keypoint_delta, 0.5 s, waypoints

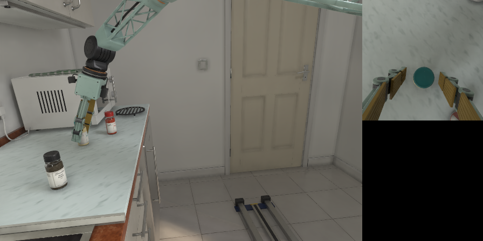R -425 292 850, -37 93 -3, -9 0 100, 85. Camera 346, -2 30 95, 100 6 0

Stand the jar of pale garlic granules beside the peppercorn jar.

R500500499492500579506500422
